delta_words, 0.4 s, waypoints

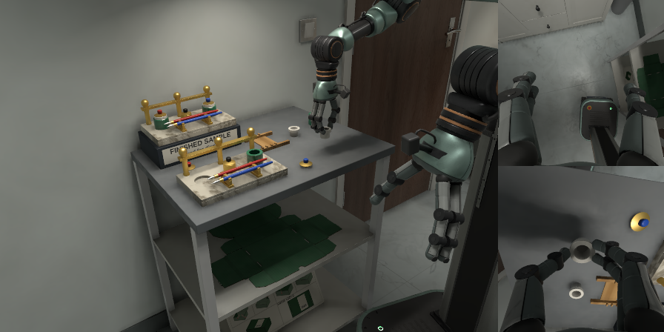R 209 457 1109, 0 100 -5, -74 -3 -67, 31, tips 0 -24 145, 12 24 146, -12 23 147. L 218 362 482, -40 91 -12, -30 0 96, 126, tips 0 75 145, 12 -74 147, -12 -74 147. Base. Camera 534, -3 46 89, 100 6 0

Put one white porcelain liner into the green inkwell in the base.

R left 154 up 27 near 73 tipnear 4 cw 12 tipleft 1 close 15t500511497i500492498m500492497 L left 1 near 1 tipaway 0 B500500500
